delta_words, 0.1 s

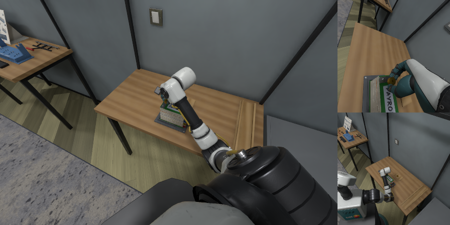R -5 506 498, 1 100 0, -51 0 86, 18, tips 15 31 124, 24 64 125, 7 64 125, -10 43 56, -22 42 51. Base. Head -34 49. Camera 660, 1 77 64, 100 -1 0

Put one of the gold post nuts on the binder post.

R left 9 down 1 near 5 close 15t501510497i499495499m500495498r500499500l501500500 B500500500 E500500
